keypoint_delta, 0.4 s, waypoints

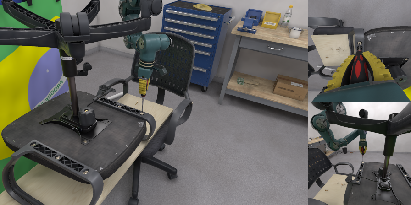R -11 528 896, -5 100 5, -22 4 -97, 14. Base. Camera 1425, 4 55 84, 100 -7 0

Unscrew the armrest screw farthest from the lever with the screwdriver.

R500502500497500490503499510 B500500500
